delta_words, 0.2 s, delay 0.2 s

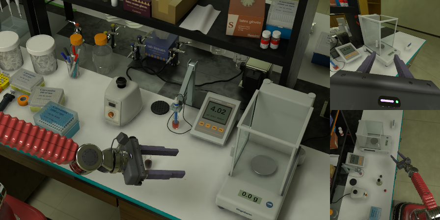R 41 1046 824, 90 36 24, 23 9 -97, 67. Camera 2205, 0 71 71, 100 -1 0

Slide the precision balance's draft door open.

R right 62 down 13 away 51 tipnear 1 cw 14 tipleft 10 close 14
